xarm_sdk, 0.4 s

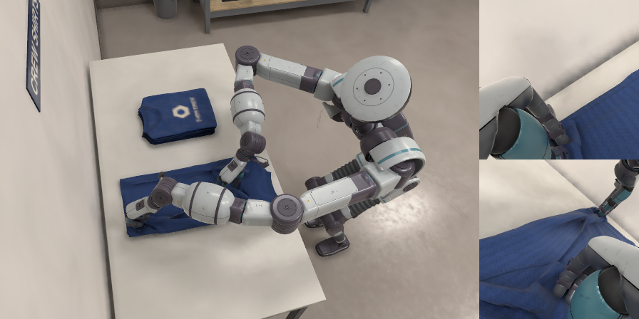R 680 -30 24, 0 -1 -100, 95 30 -1, 36, tips 21 30 153, 29 86 154, 5 86 155. L 1079 40 41, 0 -1 -100, -100 1 0, 0, tips 22 -50 151, 30 -69 155, 5 -68 153. Base. Camera 980 808 1509, -21 -53 -82, -96 29 6
right.set_servo_cartesian([679.7, -30.3, 24.1, -179.6, 0.4, 107.4])
right.set_gripper_position(257)
right.move_thumb(21.0, 29.8, 153.2)
right.move_index(29.3, 86.3, 154.5)
right.move_middle(5.2, 86.1, 154.5)
left.set_servo_cartesian([1078.9, 39.5, 40.9, -179.8, -0.3, -90.5])
left.set_gripper_position(0)
left.move_thumb(22.0, -50.4, 151.4)
left.move_index(29.7, -69.0, 154.6)
left.move_middle(5.4, -68.3, 152.9)
base.move(0.0, 0.0, 0.0)

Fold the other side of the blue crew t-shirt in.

right.set_servo_cartesian([679.9, -30.4, 24.8, -179.6, 0.4, 107.4])
right.set_gripper_position(369)
right.move_thumb(22.1, 22.5, 152.7)
right.move_index(30.2, 94.2, 154.4)
right.move_middle(6.5, 94.0, 153.5)
left.set_servo_cartesian([1078.5, 55.8, 59.4, -179.8, -0.3, -90.5])
left.move_thumb(23.5, -65.7, 145.3)
left.move_index(29.1, -55.3, 149.4)
left.move_middle(5.8, -64.4, 151.0)
base.move(0.1, 0.0, 0.0)
